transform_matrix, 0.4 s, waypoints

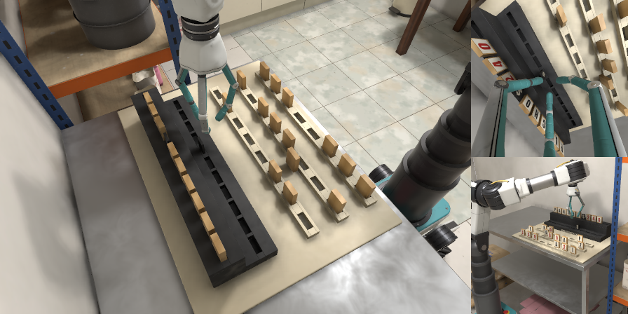R 614 -228 966, 7 1 -100, -51 86 -3, 34, tips 0 -23 199, 20 11 199, -20 12 199. Base. Camera 749 209 1457, -23 -53 -81, -89 46 -5
matrix: -0.859 -0.507 0.069 0.614 -0.508 0.861 0.007 -0.228 -0.063 -0.029 -0.998 0.966; gripper: 0.034; thumb: 0.000 -0.023 0.199; index: 0.020 0.011 0.199; middle: -0.020 0.012 0.199
base: 0.000 0.000 0.000

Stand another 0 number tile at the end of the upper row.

matrix: -0.868 -0.491 0.073 0.529 -0.492 0.871 0.003 -0.108 -0.065 -0.033 -0.997 0.919; gripper: 0.033; middle: -0.020 0.011 0.199
